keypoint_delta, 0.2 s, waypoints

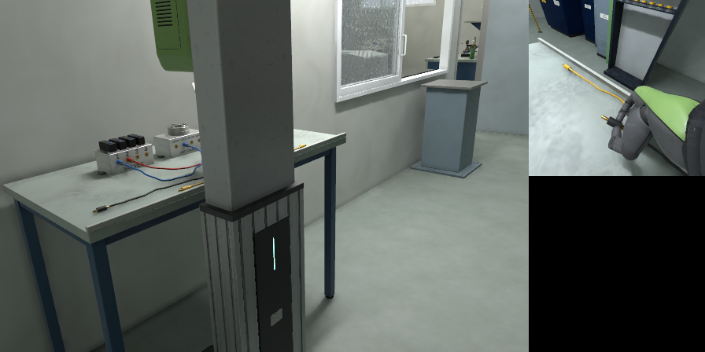R -92 443 1608, 1 92 39, 90 17 -40, 3, tips 18 34 106, 18 59 108, 7 45 63, -10 42 56. Base. Camera 1343, -1 32 95, 100 4 0

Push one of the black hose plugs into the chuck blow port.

R501500500503500497495499501t501503499i501496498m500500500r500501499 B500500500
